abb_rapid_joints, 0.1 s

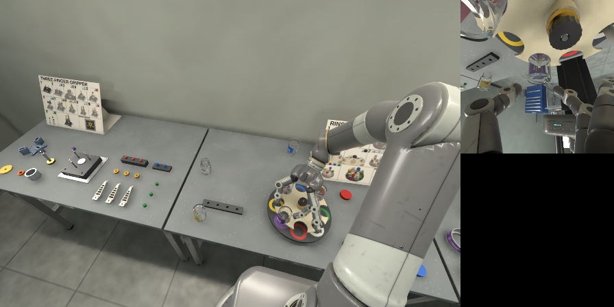R joints 16 37 15 110 -15 86 89, 412 56 159, -58 32 -75, -51 -86 2, 61, tips 0 -43 176, 30 121 160, 0 41 178, -30 124 157. Torso joints 747. Base. Camera 15 175 855, 64 17 -75, 25 -97 0
MoveAbsJ [16.2,36.5,15.3,109.6,-15.2,86.2,89.0], vmax, fine, tool0;
g_MoveTo 60.6;
Set_thumb [0.0,-42.8,175.7];
Set_index [30.3,121.2,160.2];
Set_middle [0.0,41.1,177.9];
Set_ring [-30.3,124.4,157.0];
Set_torso [747.4];
Set_base [0.0,0.0,0.0];

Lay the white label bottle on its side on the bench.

MoveAbsJ [9.7,37.2,18.4,103.9,-24.2,94.0,84.6], vmax, fine, tool0;
g_MoveTo 61.0;
Set_thumb [0.0,-43.2,175.7];
Set_index [30.3,125.2,156.2];
Set_middle [0.0,41.3,177.5];
Set_ring [-30.3,124.6,157.0];
